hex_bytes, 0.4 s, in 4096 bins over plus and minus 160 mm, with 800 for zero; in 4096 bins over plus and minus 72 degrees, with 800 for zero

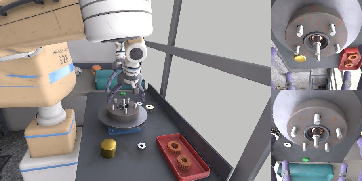R -20 258 526, -9 92 38, -97 1 -25, 126, tips 0 -74 146, 0 75 146. L -46 259 629, 10 92 -38, 97 0 25, 126, tips 0 75 146, 0 -74 146. Base. Camera 427, 3 38 92, 100 -8 0

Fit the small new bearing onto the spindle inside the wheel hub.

7F880B80C8008008000008008008008008008008107FB7FE800800800000800800800800800800800800800
